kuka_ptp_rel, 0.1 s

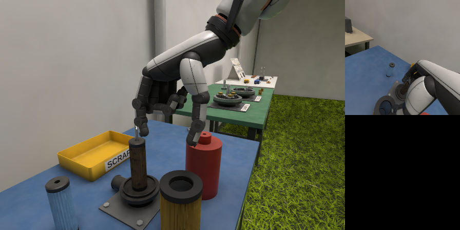R joints 10 -10 126 23 39 -41, 548 23 240, -1 22 -98, 100 5 0, 53, tips 21 15 177, 21 117 178, 9 62 106, -14 57 94, -30 56 85. Torso joints 466. Camera 393 319 383, 41 -86 -31, -90 -43 0

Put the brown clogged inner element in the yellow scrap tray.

PTP_REL {A1 0.60, A2 3.08, A3 -3.49, A4 -0.90, A5 0.53, A6 1.10}
GRIP(39.7)
SET_thumb({thumb_x 0.0, thumb_y 4.3, thumb_z 0.0})
SET_index({index_x 0.0, index_y -3.7, index_z 0.0})
